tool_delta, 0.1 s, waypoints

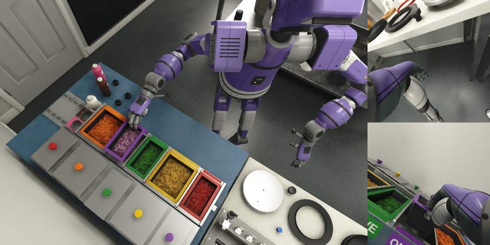R -190 909 438, -29 82 -50, -40 -58 -71, 0, tips 17 46 120, 23 57 124, 6 56 124, -10 43 56. L 643 1144 385, 0 97 25, -1 -25 97, 96, tips 15 12 123, 21 -106 124, 4 -106 125, -13 -107 122. Base. Camera 1894, 3 89 45, 100 -3 0

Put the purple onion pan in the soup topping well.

R500496505500502504500t504538472i496473485m498473480r500499500 L501500501 B500500500
